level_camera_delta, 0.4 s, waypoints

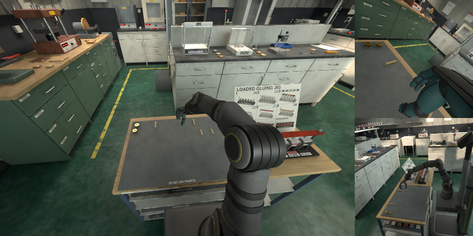R 16 494 531, -16 98 -8, -39 2 92, 38, tips 13 14 105, 17 65 106, 3 65 105. Base. Camera 632, 0 67 75, 100 0 0

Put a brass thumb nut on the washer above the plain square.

R333529519508483488499t500501500i500500499m500499500
